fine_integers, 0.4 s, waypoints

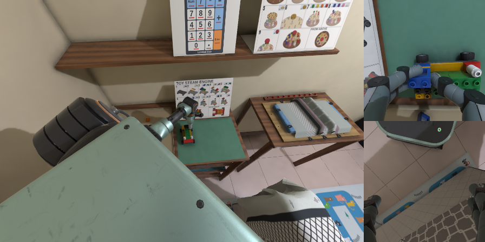R 103 -331 687, 0 0 -100, 97 26 0, 126, tips 0 -75 146, 12 74 147, -12 74 147. L 504 356 891, 8 0 -100, -71 -70 -6, 17, tips 0 15 144, 12 -11 145, -12 -26 146. Base. Head 44 56. Camera 102 49 1685, 40 39 -83, 69 -72 0
10286,-33126,68735,19133,24874,-32,12610,0,-7495,14555,1152,7366,14673,-1151,7366,14673,50403,35606,89089,-28613,12086,-1193,1682,0,1546,14391,1151,-1056,14539,-1152,-2636,14577,0,0,0,7657,9750

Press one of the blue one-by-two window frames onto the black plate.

10323,-33115,68754,19126,24865,-45,12610,0,-7487,14559,1151,7360,14675,-1152,7360,14675,50410,35662,89152,-28602,12088,-1200,2633,0,2079,14397,1151,-1601,14533,-1152,-3158,14615,4,-1,-1,7635,9751
